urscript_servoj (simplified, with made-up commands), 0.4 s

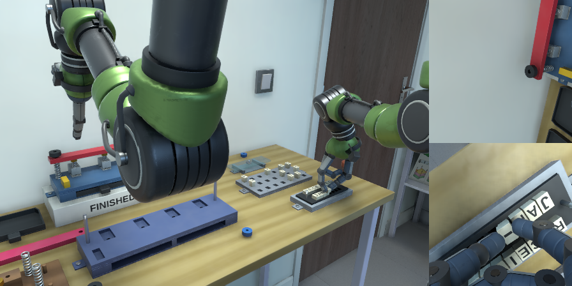R joints 25 -6 94 -28 -91 -87, 371 -379 44, 7 20 -98, 47 86 21, 0, tips 0 -5 144, 12 19 148, -12 -22 98. L joints 0 9 113 0 -105 0, 636 221 302, 83 0 -55, -55 0 -83, 126, tips 0 75 145, 12 -74 147, -12 -74 147. Torso joints 842. Base. Camera -135 384 471, 77 -55 -34, -58 -82 2
right: servoj([0.4343, -0.1084, 1.6456, -0.4830, -1.5966, -1.5125])
right: rq_move(255)
right: set_thumb([0.000, -0.005, 0.144])
right: set_index([0.012, 0.019, 0.148])
right: set_middle([-0.012, -0.022, 0.098])
left: servoj([0.0000, 0.1532, 1.9648, -0.0030, -1.8275, -0.0019])
left: rq_move(0)
left: set_thumb([0.000, 0.075, 0.145])
left: set_index([0.012, -0.074, 0.147])
left: set_middle([-0.012, -0.074, 0.147])
set_torso([0.842])
set_base([0.000, 0.000, 0.0000])

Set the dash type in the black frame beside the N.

right: servoj([0.3949, -0.0934, 1.6255, -0.5296, -1.6278, -1.4824])
right: set_thumb([0.000, -0.005, 0.143])
right: set_index([0.012, 0.017, 0.145])
left: servoj([0.0003, 0.1525, 1.9662, -0.0024, -1.8279, -0.0021])
set_base([0.000, 0.000, 0.0003])
